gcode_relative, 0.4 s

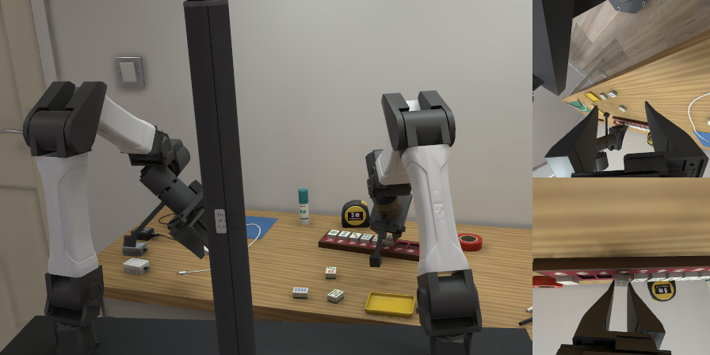R 574 -229 36, 76 -15 -63, 29 95 13, 21. L 329 142 113, 5 -66 -75, 68 57 -46, 75. Camera -769 -184 634, 94 16 -31, 15 -99 -6

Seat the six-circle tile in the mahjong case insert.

T1 G91 G1 X2.8 Y1.2 Z-3.0 A-3.9 B8.0 C-0.8 S10.8
